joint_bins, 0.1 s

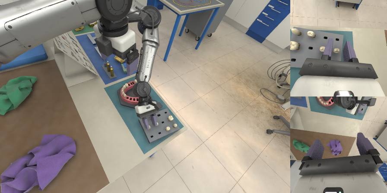R joints 92 12 -78 88 -88 96 -18, 519 39 400, 2 11 -99, 100 8 3, 94. L joints 74 23 -114 75 11 -28 -89, 676 85 87, 73 -33 -60, -40 -92 1, 31. Torso joints 442. Base. Camera 761 -172 676, -29 50 -82, 75 65 13

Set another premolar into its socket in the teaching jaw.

128 128 128 128 128 128 128 255 128 128 128 128 128 128 128 85 128 128 128 128
